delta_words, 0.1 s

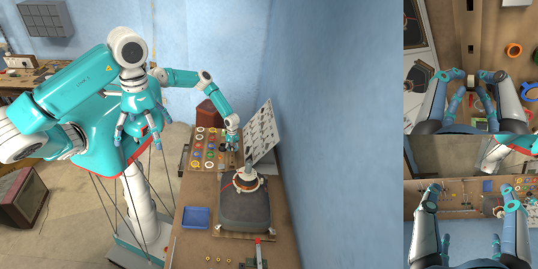R -151 388 492, 0 100 0, 80 -1 60, 126, tips 0 -73 123, 72 0 123, 0 72 123, -72 0 123. L 179 1038 1133, 8 100 0, -78 6 -62, 32, tips 0 22 123, 23 0 123, 0 -23 123, -22 0 123. Base. Camera 1806, -1 63 77, 100 1 0

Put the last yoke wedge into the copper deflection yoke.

R right 0 L right 0 close 10t500495500i496500501m500506500r504500501 B500500500
